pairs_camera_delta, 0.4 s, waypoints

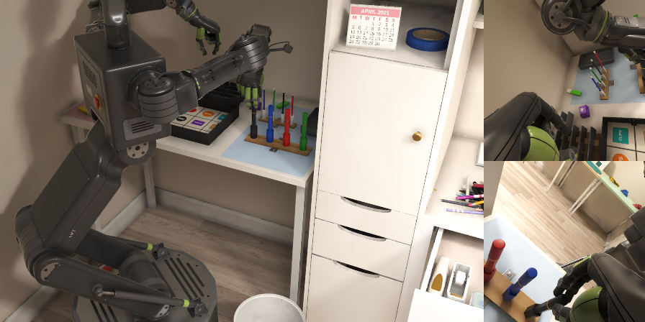R 41 -193 1874, 0 83 55, -32 52 -79, 6, tips 15 36 124, 24 57 125, 6 57 124, -9 40 58, -21 40 53. L -113 -383 1974, 1 84 55, -98 10 -14, 8, tips 15 -30 124, 15 -63 125, 6 -44 75, -10 -40 66, -22 -39 59. Base. Camera 1006, 0 -84 -55

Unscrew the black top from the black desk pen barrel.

R: position x=+1 y=+1 z=-1 rotation rx=-0.6 ry=-47.2 rz=-30.7 grip=-6 thumb thumb_x=+2 thumb_y=+15 thumb_z=-6 index index_x=-2 index_y=-7 index_z=-3 middle middle_x=+1 middle_y=-6 middle_z=-3 ring ring_x=+0 ring_y=+1 ring_z=-1 little little_x=+0 little_y=+1 little_z=-1 | L: position x=+0 y=+0 z=+0 grip=+1 thumb thumb_x=-1 thumb_y=+0 thumb_z=+0 index index_x=-1 index_y=-1 index_z=+0 middle middle_x=+0 middle_y=-1 middle_z=-1 ring ring_x=+0 ring_y=+0 ring_z=-1 little little_x=+0 little_y=+0 little_z=+0 | base forward=+0 left=+0 turn_left=+0.0
